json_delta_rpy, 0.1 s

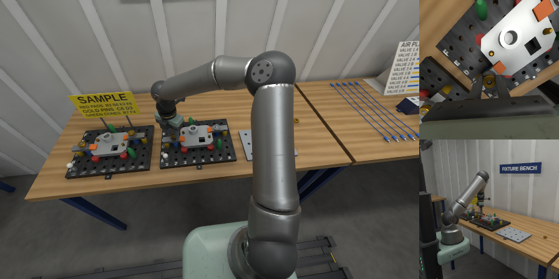R 509 243 96, 0 0 -100, -57 -82 0, 29. Base. Camera 7 141 666, 62 -7 -78, -12 -99 0

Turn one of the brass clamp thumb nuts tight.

{"arm": {"rotation": {"roll": 0.0, "pitch": 0.0, "yaw": -11.9}, "grip": 0.00}}
